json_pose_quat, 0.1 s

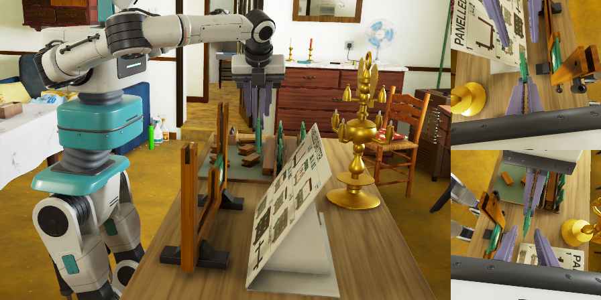R 532 -69 282, -5 50 -86, 98 17 4, 38. L 525 8 223, 12 -47 -87, -98 -17 -4, 7. Base. Camera 725 -1309 546, -21 93 -29, 97 23 3
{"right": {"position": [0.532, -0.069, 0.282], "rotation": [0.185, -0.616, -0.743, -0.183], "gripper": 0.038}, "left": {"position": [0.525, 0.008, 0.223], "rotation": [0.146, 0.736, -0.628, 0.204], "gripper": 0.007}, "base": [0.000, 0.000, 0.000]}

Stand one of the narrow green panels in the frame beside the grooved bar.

{"right": {"position": [0.532, -0.061, 0.270]}, "left": {"position": [0.525, 0.009, 0.223], "gripper": 0.000}}
